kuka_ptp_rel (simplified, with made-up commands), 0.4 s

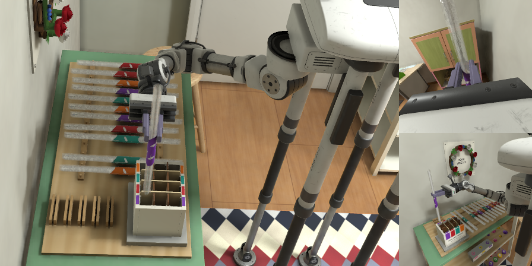R joints 49 67 -72 129 -68 32 -26, 604 291 375, 0 100 0, 100 0 0, 17. Torso joints 642. Base. Camera 688 1304 1366, -13 -71 -69, -99 6 13

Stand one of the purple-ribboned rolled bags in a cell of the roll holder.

PTP_REL {A1 4.06, A2 -9.16, A3 -8.53, A4 -0.19, A5 -2.11, A6 2.09, A7 -9.92}
GRIP(16.4)
